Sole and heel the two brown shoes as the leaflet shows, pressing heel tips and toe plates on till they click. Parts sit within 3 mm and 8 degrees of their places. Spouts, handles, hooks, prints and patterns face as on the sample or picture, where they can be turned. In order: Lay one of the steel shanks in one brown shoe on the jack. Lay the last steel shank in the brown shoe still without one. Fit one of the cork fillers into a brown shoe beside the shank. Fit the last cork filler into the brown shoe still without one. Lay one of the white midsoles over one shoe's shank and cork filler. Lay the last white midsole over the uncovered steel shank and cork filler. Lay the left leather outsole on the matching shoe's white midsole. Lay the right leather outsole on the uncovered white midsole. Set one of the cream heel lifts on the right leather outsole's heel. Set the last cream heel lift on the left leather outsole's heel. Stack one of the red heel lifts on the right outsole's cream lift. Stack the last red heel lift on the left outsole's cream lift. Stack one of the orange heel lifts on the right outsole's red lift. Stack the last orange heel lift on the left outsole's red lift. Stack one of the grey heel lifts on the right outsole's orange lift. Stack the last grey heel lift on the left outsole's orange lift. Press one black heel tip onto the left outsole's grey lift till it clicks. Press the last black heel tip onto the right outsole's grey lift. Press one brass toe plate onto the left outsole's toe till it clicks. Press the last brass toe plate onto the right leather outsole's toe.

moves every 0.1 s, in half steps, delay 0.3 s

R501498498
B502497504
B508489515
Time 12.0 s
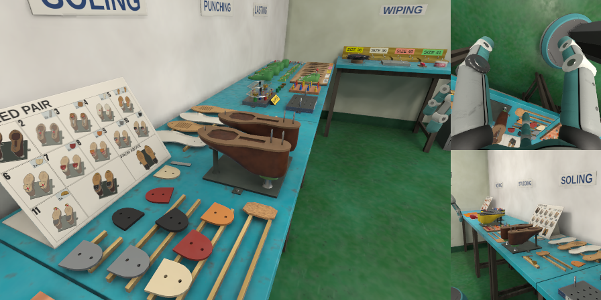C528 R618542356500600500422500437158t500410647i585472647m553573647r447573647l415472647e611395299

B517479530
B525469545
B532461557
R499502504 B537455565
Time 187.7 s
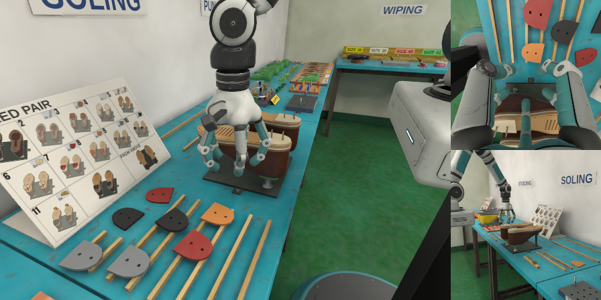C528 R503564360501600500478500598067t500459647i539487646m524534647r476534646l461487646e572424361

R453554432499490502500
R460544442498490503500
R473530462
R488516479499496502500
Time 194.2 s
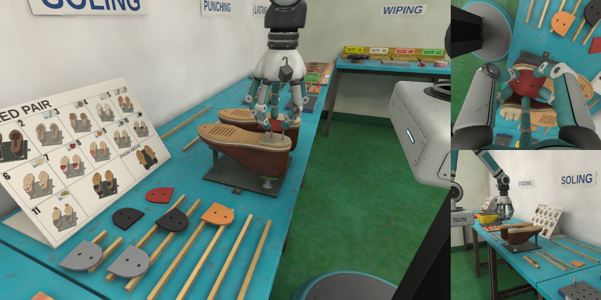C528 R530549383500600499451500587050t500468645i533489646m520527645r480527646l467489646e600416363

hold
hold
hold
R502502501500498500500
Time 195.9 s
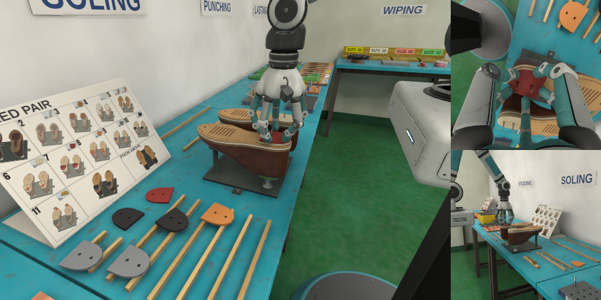C528 R531558385500600500450500587051t500468645i533489646m520527645r480527646l467489646e593417366

hold
Rt500498500i498501499m499498500r502499499l502501499
Rt500495501i502500500m501502501r499502500l498500500
Rt500492501i505499500m503505501r497505500l495499500
Rt500494501i505499501m504505501r497505501l495498501
Rm504505501l496499501
Rm502502500
hold
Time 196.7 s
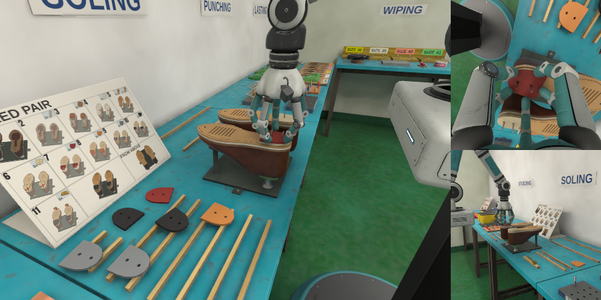C528 R531558385500600500450500587058t500462646i535488646m521530646r478530646l465489646e593417366

hold
R502492501
R497482500t500498500i502500500m501501500r499502500l498499500
R483468500499502502500
R464460499500504500500
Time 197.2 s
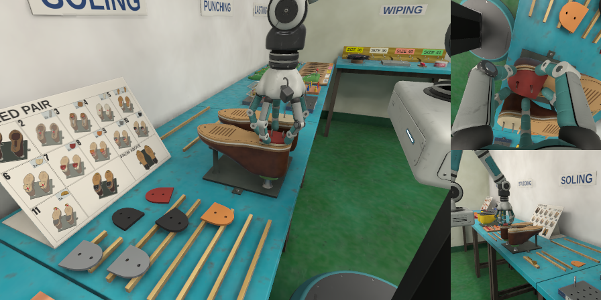C528 R531558385500600500450500587063t500461646i537487647m524533646r477532647l462488647e593417366

R435466495500506500500
R411478494500508500500
R395494492500510500500
R391506491500510500500
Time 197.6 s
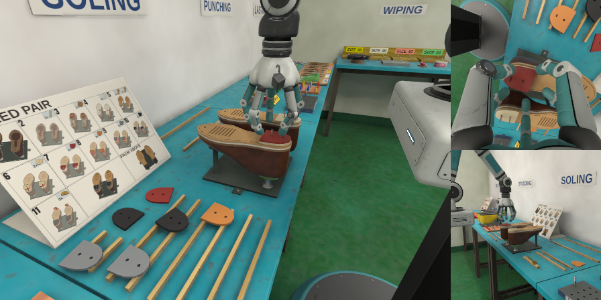C528 R525551385500600500452500587067t500459646i539487647m525533646r476534647l460487647e595416365

R391518491499510502500
R393526493500510503500
R400538493500510503500
R407548493500510503500
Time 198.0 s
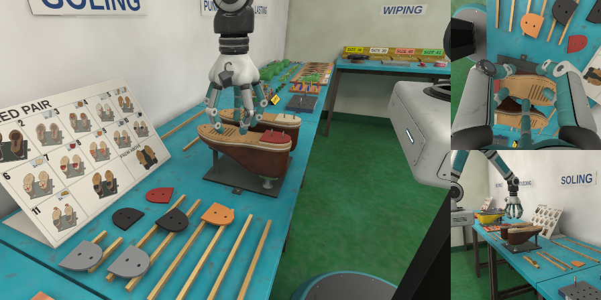C528 R502551383501600500458500591067t500459646i539487647m525533646r476534647l460487647e580421367

R414560493499508502500
R419570494499508502500
R423580495500508503500
R427582495500506503500
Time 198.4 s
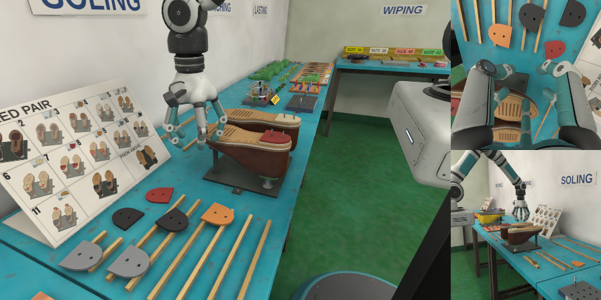C528 R480560381501600500465500594067t500459646i539487647m525533646r476534647l460487647e561431368

R437576495500506503500
R446564496500506503500
R465544497
R481524499
